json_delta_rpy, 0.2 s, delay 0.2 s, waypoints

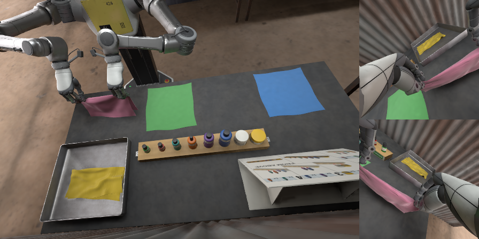R 634 -106 148, 3 0 -100, 100 -2 3, 0, tips 18 44 133, 24 58 135, 6 57 136, -12 52 132. L 645 90 148, 3 -1 -100, -100 3 -3, 0, tips 17 -42 133, 26 -57 135, 6 -57 135, -11 -51 131. Base. Camera 1170 391 759, -50 -7 -86, 8 99 -12

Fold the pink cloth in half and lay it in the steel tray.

{"right": {"position": {"x": 0.0, "y": 0.0, "z": 35.0}, "rotation": {"roll": 0.1, "pitch": 0.5, "yaw": 0.0}, "thumb": {"thumb_x": 1.0, "thumb_y": 14.2, "thumb_z": -6.0}, "index": {"index_x": -1.5, "index_y": -10.0, "index_z": -4.2}, "middle": {"middle_x": -0.2, "middle_y": -4.7, "middle_z": -2.2}, "ring": {"ring_x": 0.0, "ring_y": -0.1, "ring_z": 0.0}}, "left": {"position": {"x": 0.0, "y": 0.0, "z": 35.0}, "rotation": {"roll": 0.0, "pitch": 0.1, "yaw": 0.0}, "thumb": {"thumb_x": 1.1, "thumb_y": -12.3, "thumb_z": -4.7}, "index": {"index_x": -2.6, "index_y": 9.5, "index_z": -3.9}, "middle": {"middle_x": -0.2, "middle_y": 5.2, "middle_z": -2.5}, "ring": {"ring_x": 0.0, "ring_y": -1.7, "ring_z": 0.0}}, "base": {"forward": -0.2, "left": -0.2, "turn_left": 0.0}}
